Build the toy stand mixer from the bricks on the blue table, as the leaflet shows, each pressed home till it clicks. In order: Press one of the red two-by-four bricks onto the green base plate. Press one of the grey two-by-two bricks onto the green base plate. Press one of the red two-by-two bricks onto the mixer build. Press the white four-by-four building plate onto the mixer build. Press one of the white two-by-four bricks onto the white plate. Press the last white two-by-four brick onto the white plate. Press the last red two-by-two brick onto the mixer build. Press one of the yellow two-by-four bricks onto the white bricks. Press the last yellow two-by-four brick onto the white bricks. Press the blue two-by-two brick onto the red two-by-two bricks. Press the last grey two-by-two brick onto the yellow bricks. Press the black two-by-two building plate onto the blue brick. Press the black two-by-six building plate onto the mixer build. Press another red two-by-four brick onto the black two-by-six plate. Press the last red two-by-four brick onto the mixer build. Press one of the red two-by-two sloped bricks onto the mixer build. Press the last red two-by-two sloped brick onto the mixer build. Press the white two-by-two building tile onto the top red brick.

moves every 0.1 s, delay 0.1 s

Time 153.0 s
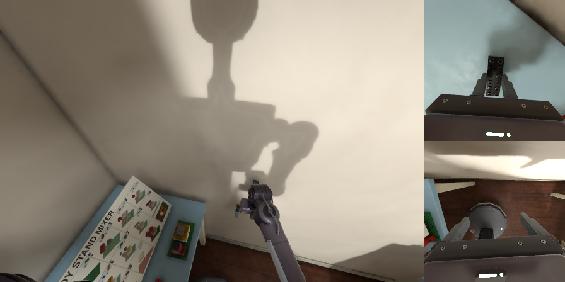C542 R548683318500600500599500489110e561629228 L350709211499600500478500598031e376573237

L561482505500517500500
L564484505500518500500
L564485505500519499500
L564486506501519499500
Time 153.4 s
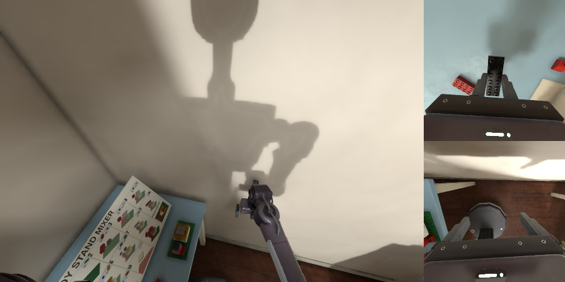C543 R548683317500600500599500489110e560629228 L375700213499600500503500600031e374562244

L564485509501519500500
L563486513500521500500
L561487518500522500500
L558489526500523499500
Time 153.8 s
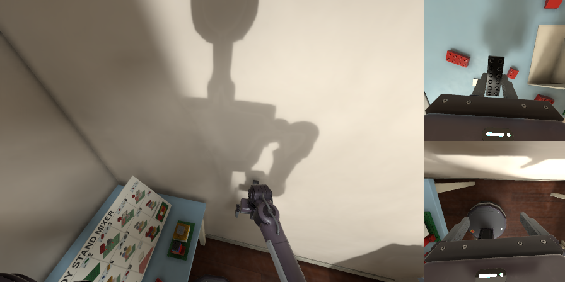C542 R548683317500600500599500489110e560629228 L402694217499600500533500594031e373560245

L555490532500524499500
L549493541500525500500
L542496548500525500500
L536498552500525499500
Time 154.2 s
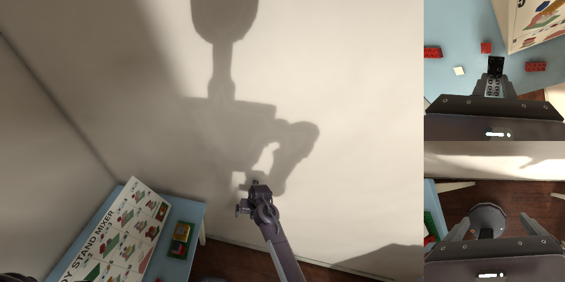C543 R548683317500600500599500489110e560629228 L426689232500600500565500576031e374563245

L533499555500525500500
L532499555500525500500e509533511
L531498556500525500500
L531498556500525500500
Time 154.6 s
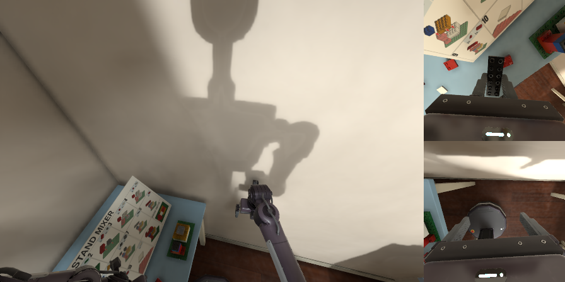C543 R548683317500600500599500489110e560629228 L441689256501600500589499546031e376574247

L531499554500525501500
L531499554500526501500
L531499553499525501500
L527501546499522501500
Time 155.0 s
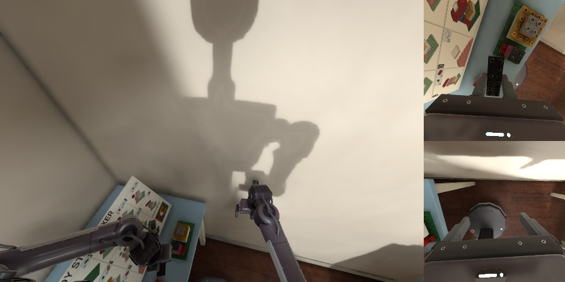C543 R548684317500600500599500489110e560629227 L455689281501600501600499509031e386593257

L522502536500517500500
L514504522501510500500
L507506510501505500500
L503505503
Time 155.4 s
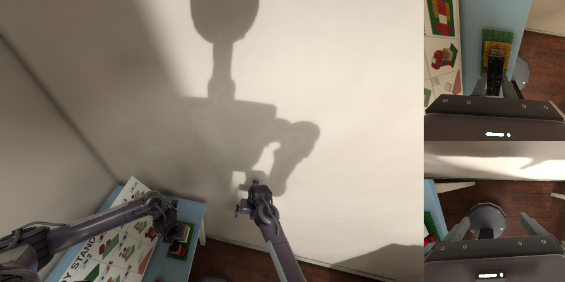C543 R547684317500600500599500489110e560629227 L464690297500600500599500483031e397602267

L500503500500500500500
hold
hold
hold
